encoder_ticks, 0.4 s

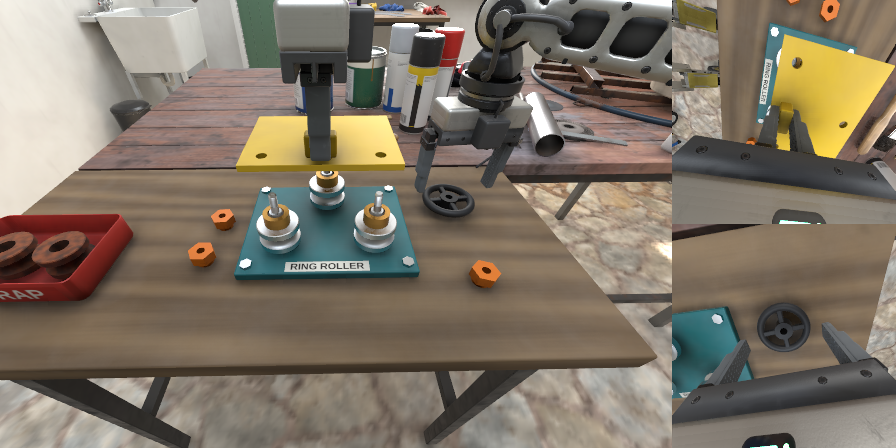R joints 106 39 -97 90 -77 93 -137, 485 -188 854, 0 0 -100, 11 -99 0, 101. L joints 126 16 -97 89 -56 94 -17, 393 15 964, 0 0 -100, 100 1 0, 16. Torso joints 221. Base. Head 0 43. Camera 124 -1 1100, 73 0 -68, 0 -100 0
3259,2494,942,3066,1168,3108,492,101,3480,2226,940,3058,1415,3114,1852,16,221,0,0,2048,2047,2538

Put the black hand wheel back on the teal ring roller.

3260,2494,943,3067,1168,3110,493,101,3487,2220,937,3064,1412,3103,1861,0,221,0,0,2048,2047,2538
